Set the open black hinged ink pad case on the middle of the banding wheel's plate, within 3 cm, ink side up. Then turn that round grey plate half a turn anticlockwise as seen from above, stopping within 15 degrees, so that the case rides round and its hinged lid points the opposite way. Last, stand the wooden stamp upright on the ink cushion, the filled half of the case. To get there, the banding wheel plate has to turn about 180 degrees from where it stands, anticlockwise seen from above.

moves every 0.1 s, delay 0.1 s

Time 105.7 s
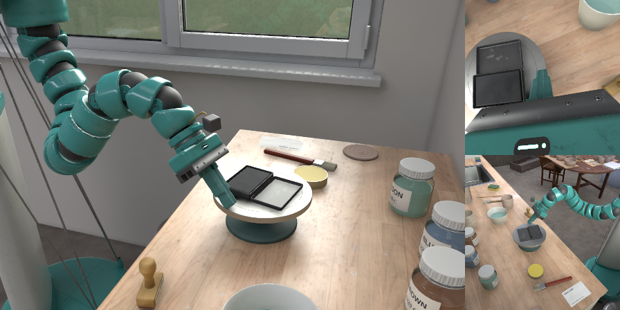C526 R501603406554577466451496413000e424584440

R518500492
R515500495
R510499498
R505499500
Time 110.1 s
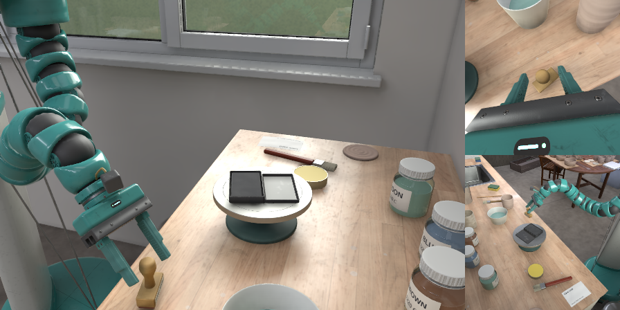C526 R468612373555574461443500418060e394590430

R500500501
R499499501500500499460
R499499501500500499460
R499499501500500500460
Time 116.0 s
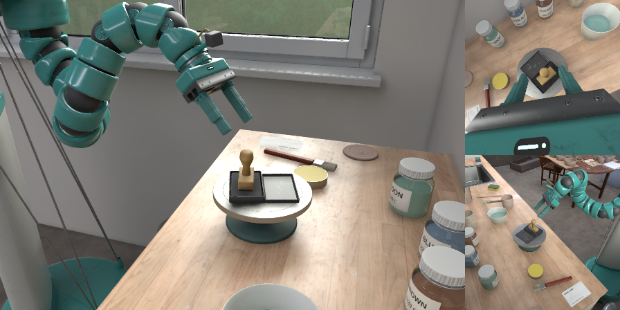C526 R502568428557573462444500417061e425557445

R497491502e499495501
Re500499501
hold
hold
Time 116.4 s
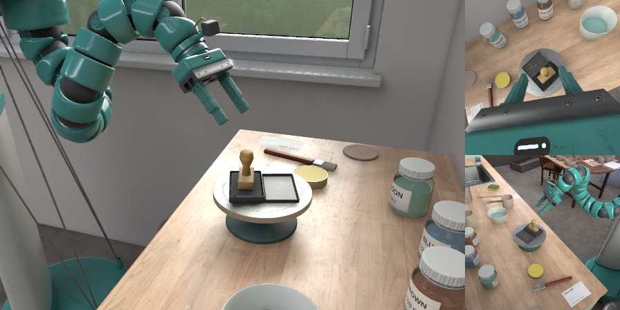C526 R502566428557573462444500417061e425555445

hold
hold
hold
hold
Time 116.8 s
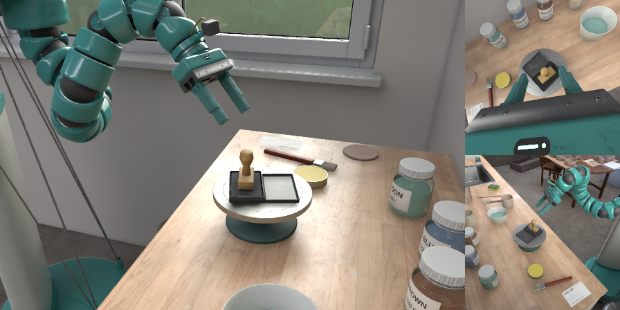C526 R501566428557573462444500417061e425555445

hold
hold
R498499501
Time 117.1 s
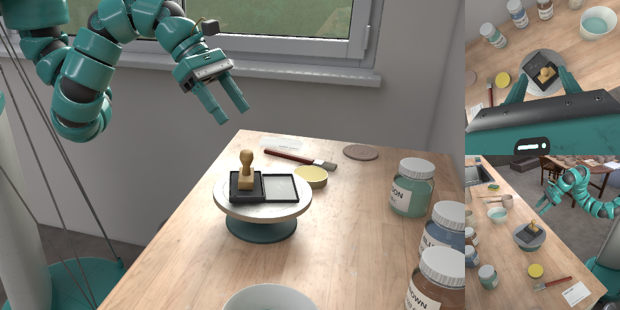C526 R501566428557573462444500417061e425555445

done
